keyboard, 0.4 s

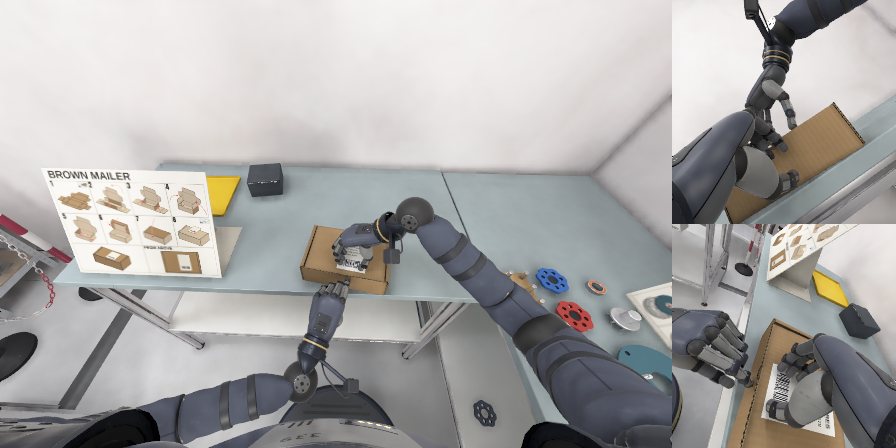R 39 528 323, -7 99 -10, -93 -3 37, 38, tips 16 19 125, 21 72 126, 4 73 126, -13 73 122, -27 75 110. L 25 576 269, 34 47 81, -18 88 -43, 15, tips 15 -27 124, 14 -70 126, 7 -44 74, -10 -40 66, -21 -40 59. Base. Head 1 49. Camera 1468, 0 76 65, 100 0 0

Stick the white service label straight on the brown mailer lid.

R> r1 x2 thumb -1 1 0 L> s1 x2 index 1 3 -1
